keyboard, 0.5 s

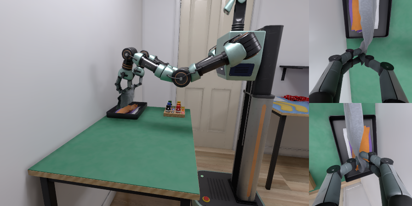R -150 188 1216, -32 94 -8, -93 -30 23, 0, tips 0 -6 142, 12 7 145, -12 8 145. L -197 187 1026, -25 94 23, 92 31 -23, 0, tips 0 6 143, 12 -5 145, -12 -6 145. Base. Camera 386, 0 24 97, 100 -2 0

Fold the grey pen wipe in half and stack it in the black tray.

R> w1 L> w1 B -13 -74 -1.2
